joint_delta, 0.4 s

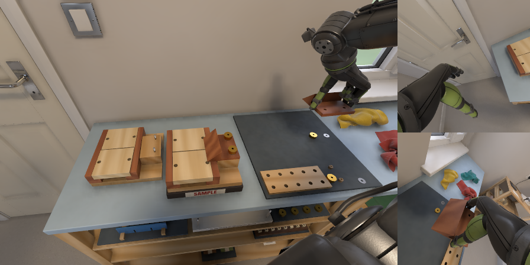R joints -1 132 -17 103 95 -83 116, 316 -585 215, -3 -1 -100, -31 -95 2, 95, tips 16 -8 124, 23 102 125, 6 102 125, -10 43 56, -22 42 51. L joints 109 65 -73 102 83 -92 35, 479 329 318, 0 0 -100, -100 0 0, 96, tips 15 12 123, 21 -106 124, 4 -106 125, -13 -107 122, -28 -104 102. Torso joints 344. Base. Camera 95 -38 518, 65 -33 -69, -45 -89 0

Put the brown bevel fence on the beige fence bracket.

R558487493558442560399485t499525502i500488503m500488501r500499500l500500500 Lt500499500 B500500500
